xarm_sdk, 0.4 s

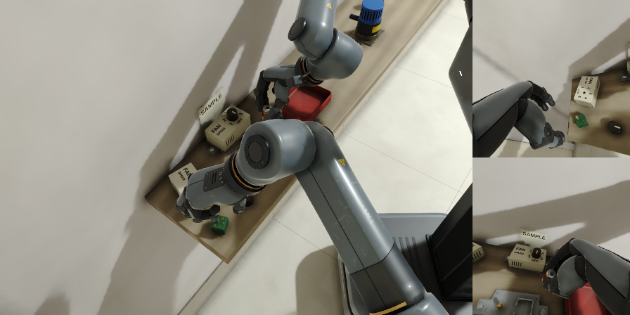R 490 -118 86, 28 20 -94, 61 -80 1, 11, tips 17 33 123, 25 60 124, 6 60 125, -14 43 56. L 579 162 144, 0 0 -100, -100 2 0, 53, tips 17 -12 123, 27 -81 125, 6 -82 124, -13 -40 67. Base. Camera 476 476 737, 10 -58 -81, -99 -4 -9
right.set_servo_cartesian([490.4, -117.9, 85.5, 179.3, -20.3, 37.5])
right.set_gripper_position(98)
right.move_thumb(16.9, 32.7, 123.1)
right.move_index(24.7, 60.1, 124.0)
right.move_middle(5.6, 60.5, 124.9)
right.move_ring(-13.5, 42.6, 56.2)
left.set_servo_cartesian([579.1, 161.9, 144.3, -180.0, 0.0, -90.9])
left.set_gripper_position(471)
left.move_thumb(16.9, -11.7, 123.5)
left.move_index(26.7, -81.3, 124.9)
left.move_middle(5.6, -81.5, 124.2)
left.move_ring(-13.1, -40.3, 66.6)
base.move(0.0, 0.0, 0.0)

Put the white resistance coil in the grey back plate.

right.set_servo_cartesian([501.7, -45.2, 78.7, 179.5, -20.4, 60.5])
right.set_gripper_position(0)
right.move_thumb(20.9, 62.7, 110.2)
right.move_index(23.7, 46.1, 119.0)
right.move_middle(5.6, 43.0, 115.9)
right.move_ring(-13.5, 42.7, 56.0)
left.set_servo_cartesian([579.0, 161.7, 144.4, -179.9, 0.0, -90.9])
left.set_gripper_position(473)
left.move_thumb(17.0, -11.5, 123.5)
left.move_index(27.1, -80.9, 124.8)
left.move_middle(5.6, -81.2, 124.1)
left.move_ring(-13.1, -40.3, 66.7)
